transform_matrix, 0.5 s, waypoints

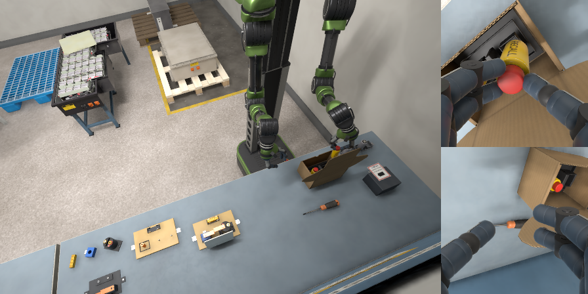R 518 -303 247, 20 49 -85, -29 86 42, 34, tips 0 -26 145, 12 25 147, -12 25 147. L 559 30 218, 0 1 -100, 73 69 1, 15, tips 0 15 144, 12 -16 146, -12 -17 147. Base. Camera 956 -722 1196, -56 17 -82, 38 92 -7
right matrix: -0.935 -0.294 0.199 0.518 -0.165 0.857 0.489 -0.303 -0.314 0.424 -0.849 0.247; gripper: 0.034; thumb: 0.000 -0.026 0.145; index: 0.012 0.025 0.147; middle: -0.012 0.025 0.147
left matrix: -0.687 0.727 0.005 0.559 0.727 0.687 0.009 0.030 0.004 0.010 -1.000 0.218; gripper: 0.015; thumb: 0.000 0.015 0.144; index: 0.012 -0.016 0.146; middle: -0.012 -0.017 0.147
base: 0.000 0.000 0.000

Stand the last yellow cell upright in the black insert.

right matrix: -0.935 -0.294 0.198 0.518 -0.166 0.857 0.488 -0.302 -0.313 0.424 -0.850 0.247
left matrix: -0.603 0.798 0.005 0.574 0.798 0.603 0.003 0.012 0.000 0.005 -1.000 0.153; gripper: 0.000; thumb: 0.000 0.006 0.141; index: 0.012 -0.008 0.143; middle: -0.012 -0.006 0.143
